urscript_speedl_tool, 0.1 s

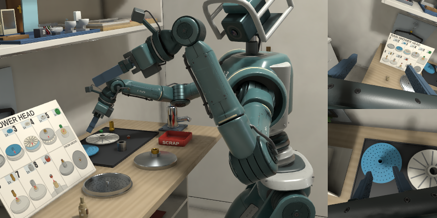R -317 492 1641, -53 85 1, 2 0 100, 46. L -130 160 945, -87 44 23, 24 -3 97, 110. Base. Camera 606, -1 25 97, 100 4 0

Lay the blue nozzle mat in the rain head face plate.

speedl(in_tool([-0.001, 0.004, 0.115, -0.05, -0.07, 0.15]), a=5) # right
rq_move(149) # right
speedl(in_tool([0.000, 0.000, 0.000, 0.00, 0.00, 0.00]), a=5) # left
rq_move(0) # left
set_base([0.000, 0.000, 0.00])
